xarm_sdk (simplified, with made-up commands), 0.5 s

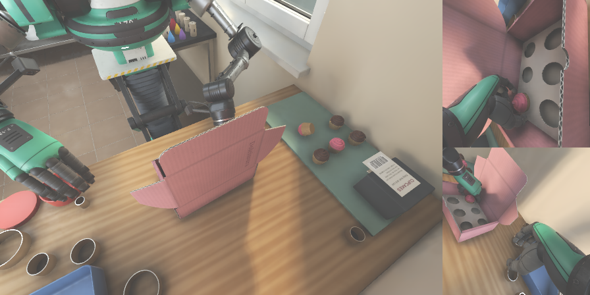R 508 -222 1050, 11 6 -99, 84 53 13, 40, tips 15 19 124, 21 74 126, 4 74 125, -13 75 122, -28 77 109. L 565 109 893, 28 32 -91, -74 68 1, 37, tips 15 -12 124, 16 -85 125, 6 -43 74, -10 -41 64, -22 -39 59. Base. Camera 807 -61 1397, -52 28 -81, 48 88 0
right.set_servo_cartesian([508.0, -222.2, 1050.1, 172.5, 0.4, 121.9])
right.set_gripper_position(354)
right.move_thumb(15.0, 19.2, 124.4)
right.move_index(20.8, 74.0, 125.7)
right.move_middle(4.2, 74.5, 125.1)
right.move_ring(-12.7, 74.9, 121.7)
right.move_little(-27.7, 77.0, 109.3)
left.set_servo_cartesian([565.2, 109.3, 892.6, 179.6, 25.0, -132.8])
left.set_gripper_position(327)
left.move_thumb(14.9, -12.3, 124.3)
left.move_index(15.5, -84.9, 125.1)
left.move_middle(6.1, -43.4, 73.7)
left.move_ring(-9.8, -41.2, 64.0)
left.move_little(-21.6, -39.1, 58.9)
base.move(0.0, 0.0, 0.0)

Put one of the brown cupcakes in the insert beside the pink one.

right.set_servo_cartesian([507.8, -222.2, 1050.3, 172.5, 0.5, 121.9])
right.move_thumb(15.2, 19.7, 124.3)
right.move_index(21.3, 73.2, 125.1)
right.move_middle(4.2, 74.3, 125.2)
right.move_ring(-12.7, 74.7, 121.7)
right.move_little(-27.7, 76.9, 109.3)
left.set_servo_cartesian([554.4, 148.4, 955.3, 178.9, 25.5, -129.1])
left.set_gripper_position(314)
left.move_thumb(14.7, -12.4, 124.3)
left.move_index(14.5, -81.9, 125.1)
left.move_middle(6.1, -43.4, 73.4)
left.move_ring(-9.8, -40.2, 65.6)
left.move_little(-21.3, -39.1, 58.8)
base.move(0.1, 0.0, 0.0)
